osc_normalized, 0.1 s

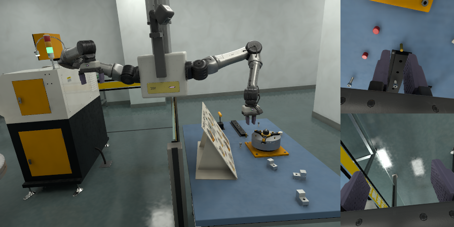R 364 -325 463, 0 0 -100, 0 -100 0, 94. L 131 532 117, 0 0 -100, 14 -99 0, 24. Base. Camera 1501 273 628, -94 -16 -30, -14 99 -9

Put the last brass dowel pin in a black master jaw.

[0.000, 0.000, 0.000, 0.000, 0.000, 0.000, -1.00, -0.054, -0.034, -0.086, 0.000, 0.000, 0.000, 0.50, 0.000, 0.000, 0.000]
